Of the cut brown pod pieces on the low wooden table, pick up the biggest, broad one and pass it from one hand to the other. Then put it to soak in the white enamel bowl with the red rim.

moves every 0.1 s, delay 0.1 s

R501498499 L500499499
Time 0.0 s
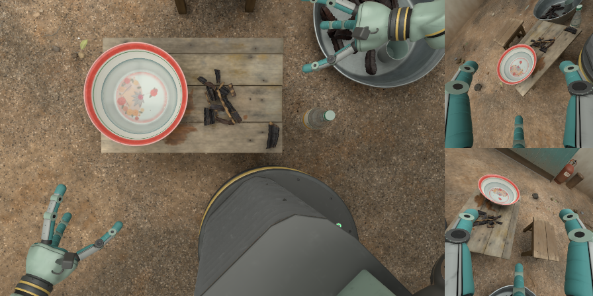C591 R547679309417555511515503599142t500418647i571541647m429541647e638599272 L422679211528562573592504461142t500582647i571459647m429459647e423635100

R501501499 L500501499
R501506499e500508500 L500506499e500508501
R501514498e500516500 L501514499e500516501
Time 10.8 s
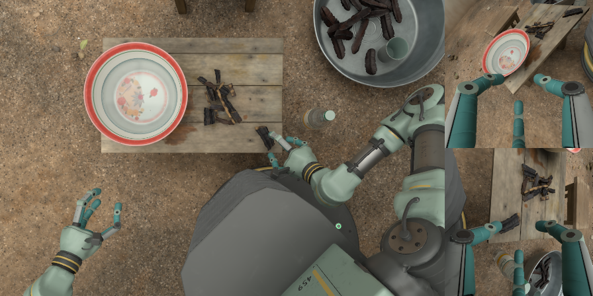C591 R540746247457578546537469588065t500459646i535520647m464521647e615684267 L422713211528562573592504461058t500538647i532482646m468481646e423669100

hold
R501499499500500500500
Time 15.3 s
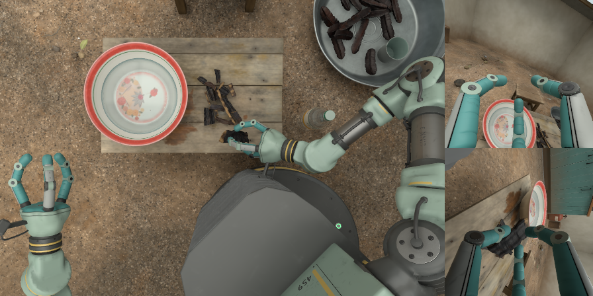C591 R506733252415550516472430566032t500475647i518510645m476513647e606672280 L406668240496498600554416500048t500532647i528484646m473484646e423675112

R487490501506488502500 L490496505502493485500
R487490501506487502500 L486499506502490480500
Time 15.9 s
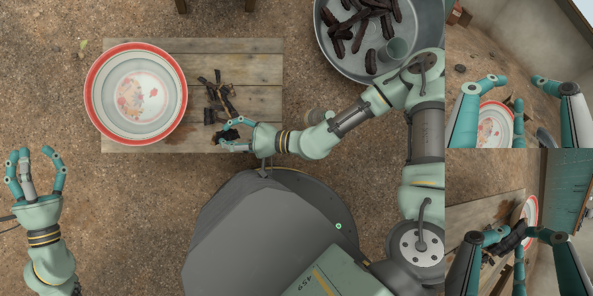C591 R501730252412547506464425555032t500475647i518510645m478514646e604668282 L398670243479501598517402505048t500532647i528484646m473484646e434691123

Rt500505498m504494498 L485525503498485466500
L490530503497486467500
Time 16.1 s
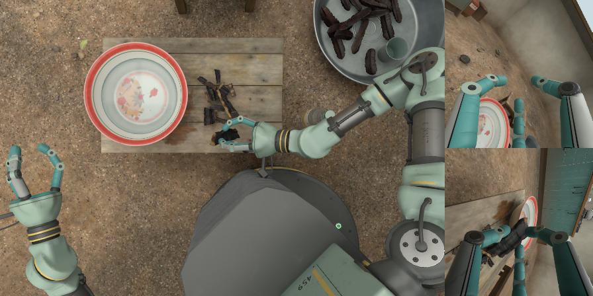C591 R501730252412547505464425555032t500474647i518510645m478514646e604668282 L395674244471507596497400506048t500532647i528484646m473484646e439697128

L494533503497487467500
L499536502496488467500
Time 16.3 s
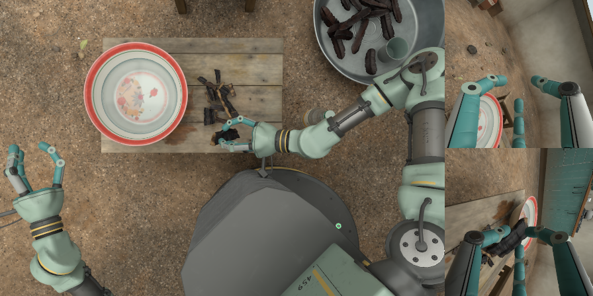C591 R501730252412547505464425555032t500475647i518510645m478514647e604668282 L393681244465517592472404507048t500532647i528484646m473484646e444700133

L504539502495490466500
L510542502494491466500
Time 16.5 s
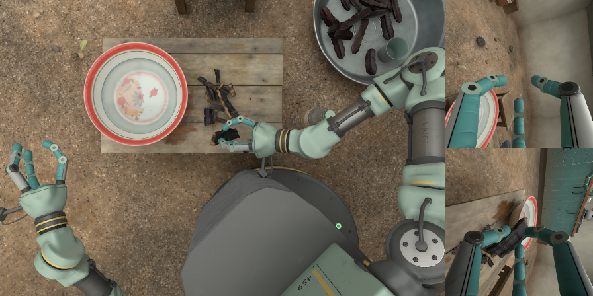C591 R501730252412547505464425555032t500475647i518510645m478514647e604668282 L393687244464524590458410507048t500532647i528484646m473484646e447703137

L515544502494492466500
L521545502493493466500
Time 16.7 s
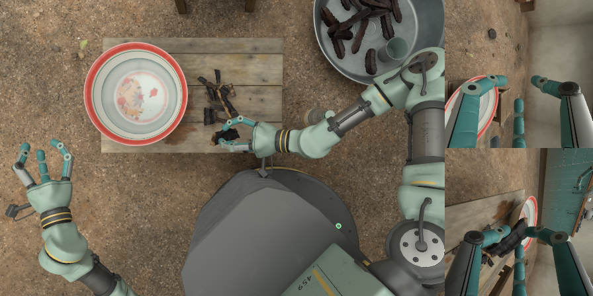C591 R501730252412547505464425555032t500475647i518510645m478514647e604668282 L396695245466534588440420508048t500532647i528484646m473484646e450704140

L526545501493494465500e509505509
L533544501492495465500e506503505
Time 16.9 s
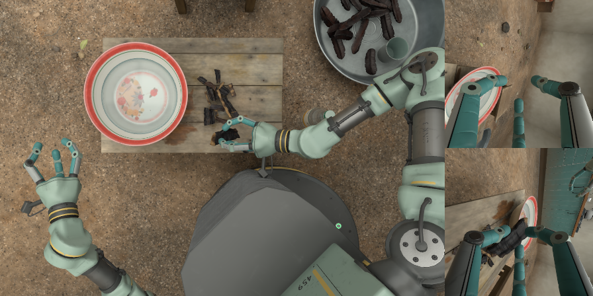C591 R501730252412547505464425555032t500475647i518510645m478514647e604668282 L400703245471544585425434508048t500532647i528484646m473484646e452705141

L538544502492497465500e499500498
L543542502492498465500e492496493
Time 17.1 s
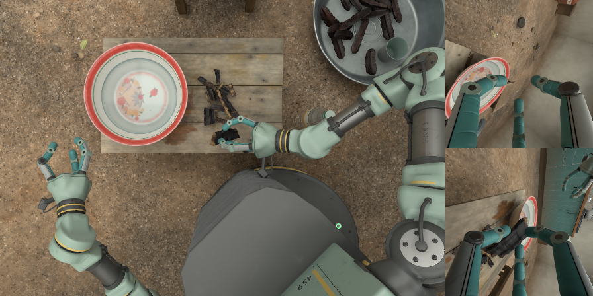C591 R501730252412547505464425555032t500475647i518510645m478514647e604668282 L406711245479553582413451509048t500532647i528484646m473484646e453706141

L546540501492499465500e492496494
L550536501492501465500e497498497
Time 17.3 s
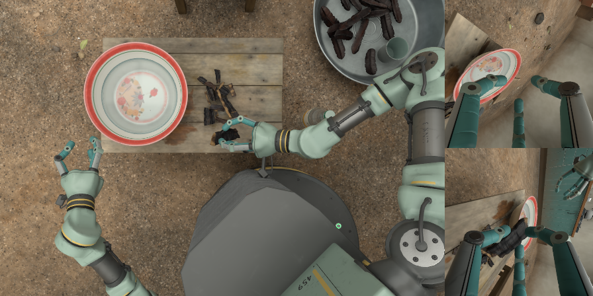C591 R501730252412547505464425555032t500475647i518510645m478514647e604668282 L414718246489560580405470510048t500532647i528484646m473484646e451705140

L555532501493502465500e499500500
L558529501493504465500e504502503
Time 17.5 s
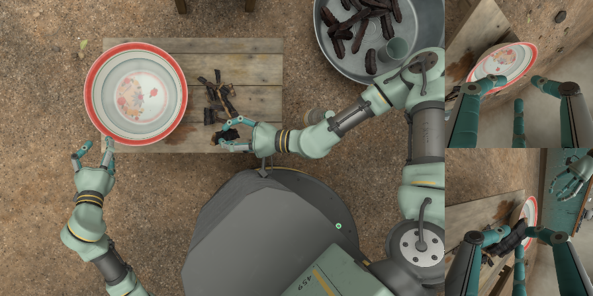C591 R501730252412547505464425555032t500475647i518510645m478514647e604668283 L426726246506564576401496512048t500532647i528484646m473484646e451705140

L560525500493505465500
L561520500494506465500
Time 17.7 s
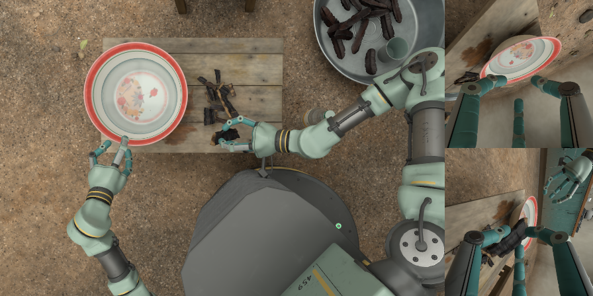C591 R501730252412547505464425555032t500475647i518510645m478514647e604668283 L434729246518565574402511514048t500532647i528484646m473484646e452706140

L562514499495507465500
L562509499496508465500
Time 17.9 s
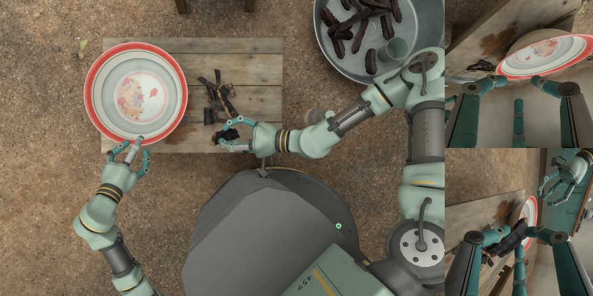C591 R501730252412547505464425555032t500475647i518510645m478514647e604668283 L444732246533562571407532516048t500532647i528484646m473484646e455707142

L562504498497510465500
L560499497498511466500
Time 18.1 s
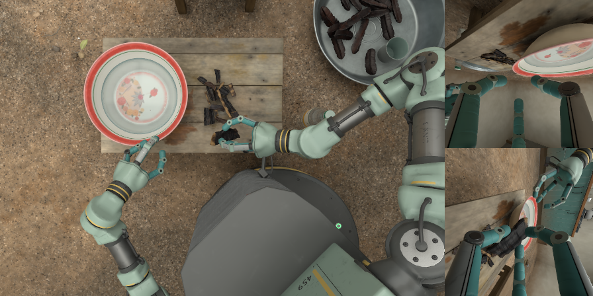C591 R501730252412547505464425555032t500475647i518510645m478514647e604668283 L455733246549555568416550520048t500532647i528484646m473484646e458709143

L558494496499512466500
L553489495500512468500
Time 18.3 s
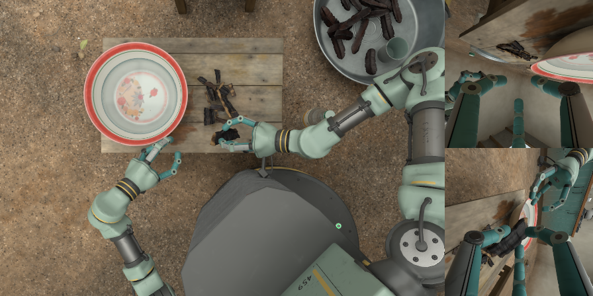C591 R501730252412547505464425555032t500475647i518510645m478514647e604668283 L468732245566541563433569526048t500532647i528484646m473484646e461710145

L547487495501512470500
L537488495501510476500
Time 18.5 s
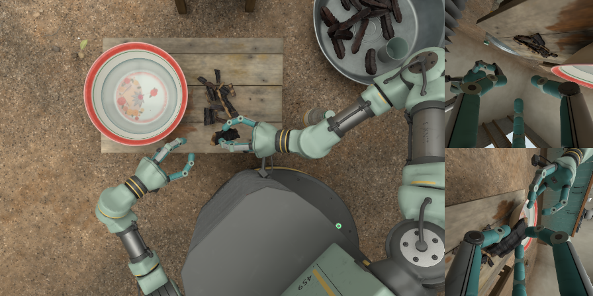C591 R501730252412547505464425555032t500475647i518510645m478514647e604668282 L475730245574531559444578529048t500532647i528484646m473484646e463710147

Rm503494498 L527491496501507483500
L515494498501504490500e509502507
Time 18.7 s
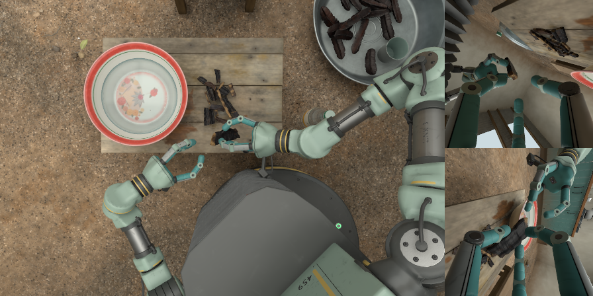C591 R501730252412547505464425555032t500475647i518510645m478514647e604668282 L480729244580522555455584532048t500532647i528484646m473484646e465711149

hold
L502498499
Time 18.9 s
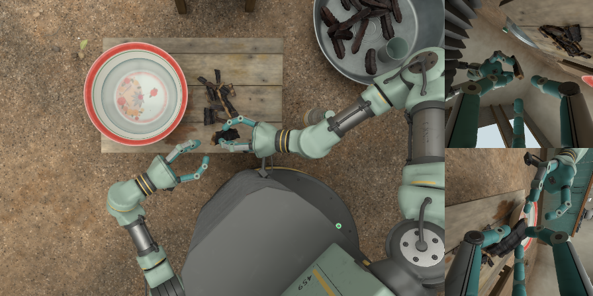C591 R501730252412547505464425555032t500475647i518510645m477514647e604668283 L482728244582518554459585533048t500532647i528484646m473484646e466711150

hold
hold
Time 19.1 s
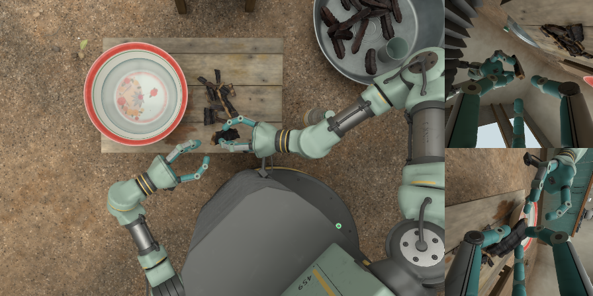C591 R501730252412547505464425555032t500475647i518510645m477514647e604668283 L482728244582518554459585533048t500532647i528484646m473484646e466711150

L501499500
L508500505
L515502510
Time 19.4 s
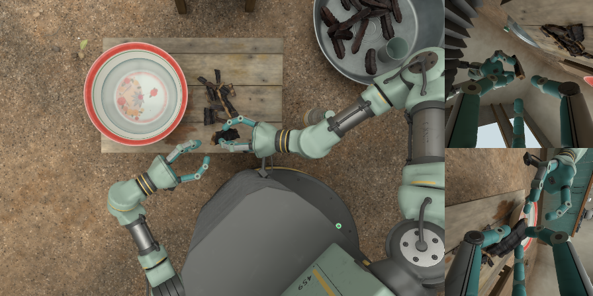C591 R501730252412547505464425555032t500475647i518510645m477514647e604668283 L483728244582518554459585533048t500532647i528484646m473484646e467711150

L521504514
L522504514t500496500i497502500m503502500
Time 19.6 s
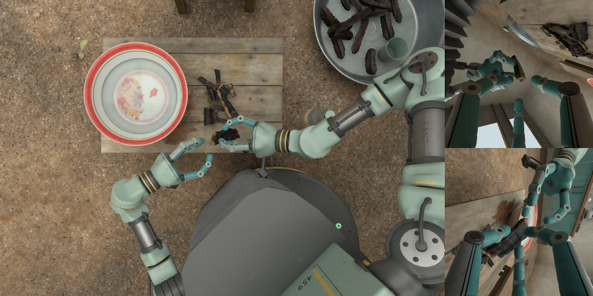C591 R501730252412546505464425555032t500475647i518510645m477514647e604668283 L487729247582518554459585533048t500532647i528484646m473484646e469712152

L522504513t500488500i490505500m510506500
L519503511t500488500i490506500e505500507
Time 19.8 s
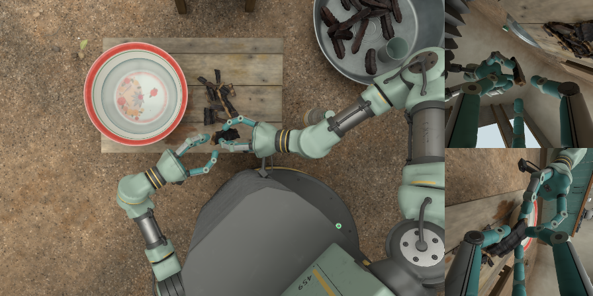C591 R501730252412547505464425555032t500475647i518510645m477514647e604668283 L491730249582518554459585533036t500525647i523487647m477487647e471712153

L513501508t500488500i490506500m510506500
Lt500498499i497502499m503502499
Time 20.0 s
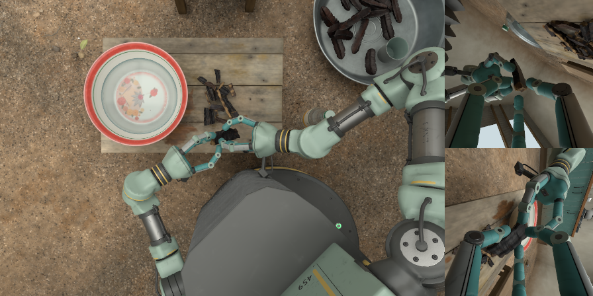C591 R501730252412547505464425555032t500475647i518510645m477514647e604668283 L493730251582518554459585533023t500519647i517490647m483490646e471712154

Lt500494498i493504497m507504497
Lt500499500i500499500m504502500
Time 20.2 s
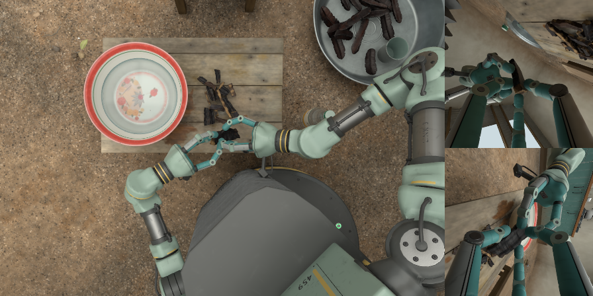C591 R501730252412547505464425555032t500475647i518510645m477514647e604668283 L493730251582518554459585533022t500519646i517490646m484491645e471712154

L500499499t500501501i501499501m502501501
Lm498499502
